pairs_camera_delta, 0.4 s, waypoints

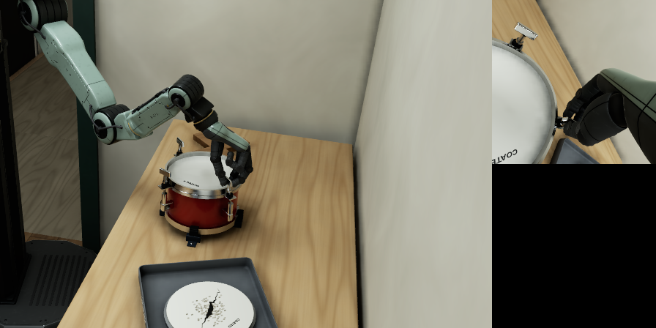R -46 41 1665, -6 97 23, 97 0 24, 4, tips 20 45 148, 31 65 150, 8 70 148, -14 51 67. Base. Camera 1848, 9 -87 -49

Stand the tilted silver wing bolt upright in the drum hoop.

position x=+9 y=+4 z=+1 rotation rx=-1.2 ry=+2.1 rz=-4.0 grip=-4 thumb thumb_x=+2 thumb_y=+11 thumb_z=-3 index index_x=-3 index_y=-8 index_z=-2 middle middle_x=+0 middle_y=-2 middle_z=-1 ring ring_x=+0 ring_y=+0 ring_z=+0 | base forward=+0 left=+0 turn_left=+0.0
